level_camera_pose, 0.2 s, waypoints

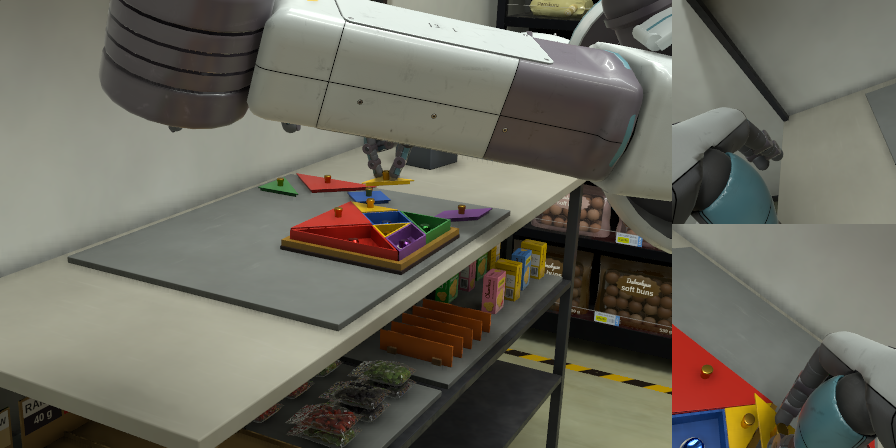R 102 425 1738, -1 100 -3, -92 0 39, 2, tips 21 40 153, 24 71 155, 9 55 79. L -124 223 1170, 1 100 0, 99 -1 -17, 119, tips 22 14 152, 30 -130 154, 6 -130 154. Camera 549, 1 30 96, 100 -2 0
R526606685499600497408500539002t500500500i500500500m500500500 L469556542501600500599499483119t500500500i500500500m500500500

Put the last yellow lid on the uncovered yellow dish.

R526607677500600495402501522000t501507498i501493498
